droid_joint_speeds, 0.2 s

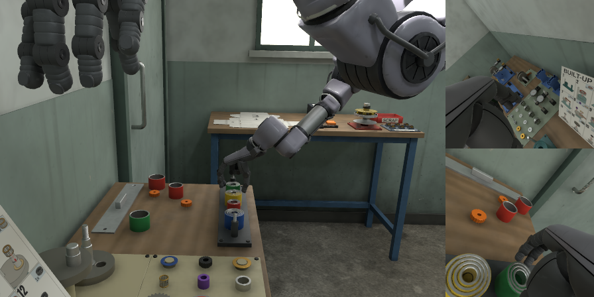R joints -47 25 105 -29 -50 96, 176 -470 46, 2 -3 -100, 53 -85 4, 60, tips 15 10 124, 24 85 125, 5 85 125, -11 40 63, -27 38 57. L joints 59 -7 79 144 110 -146, 679 185 465, 0 0 -100, -65 -76 0, 96, tips 15 12 123, 26 -105 124, 5 -106 125, -16 -106 122, -40 -102 103. Torso joints 603. Base. Camera 731 492 484, -45 -85 -27, -88 47 2

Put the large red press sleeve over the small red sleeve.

[-0.06, 0.06, 0.11, 0.05, -0.07, 0.01, 0.39, 0.000, 0.000, 0.000, 0.000, 0.000, 0.000, 0.000, 0.000, 0.000, 0.000, 0.000, 0.000, 0.000, 0.000, 0.000, 0.00, 0.00, 0.00, 0.00, 0.00, 0.00, 0.00, 0.000, 0.000, 0.000, 0.000, 0.000, 0.000, 0.000, 0.000, 0.000, 0.000, 0.000, 0.000, 0.000, 0.000, 0.000, 0.000, 0.000, 0.000, 0.00]
